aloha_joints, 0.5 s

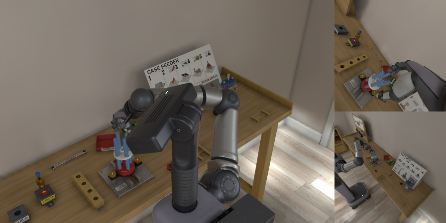R joints 133 46 85 115 -84 -83 62, 435 -54 296, 0 0 -100, 99 14 0, 55, tips 13 5 105, 20 73 105, 5 73 105, -9 34 56. Torso joints 722. Base. Camera -403 395 1079, 63 -49 -60, -63 -78 -3
[2.327, 0.803, 1.482, 2.004, -1.471, -1.454, 1.086, 0.68, 0.013, 0.005, 0.105, 0.020, 0.073, 0.105, 0.005, 0.073, 0.105, -0.009, 0.034, 0.056, 0.722, 0.000, 0.000, 0.000]

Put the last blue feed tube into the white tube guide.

done
